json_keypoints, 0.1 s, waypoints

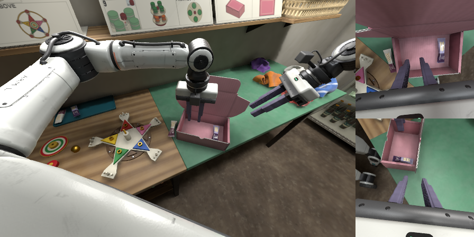R 574 -162 942, -4 51 -86, 100 4 -2, 40. L 484 64 904, 9 -4 -99, 10 -99 5, 29. Base. Head 18 49. Camera 144 25 1281, 63 21 -75, 32 -95 0
{"right": {"points": [579.0, -223.9, 1045.1, 544.1, -163.5, 943.0, 604.0, -161.1, 941.5]}, "left": {"points": [473.2, 68.1, 1023.6, 486.9, 39.1, 905.3, 481.8, 88.3, 903.0]}, "base": [0.0, 0.0, 0.000], "head": [0.321, 0.848]}

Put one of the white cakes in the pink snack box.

{"right": {"points": [580.2, -223.5, 1044.1, 544.9, -164.1, 941.5, 604.8, -161.1, 940.1]}, "left": {"points": [458.3, 136.7, 1020.4, 471.7, 106.1, 902.5, 465.3, 155.1, 899.4]}, "base": [-0.1, -0.1, 0.000], "head": [0.314, 0.848]}
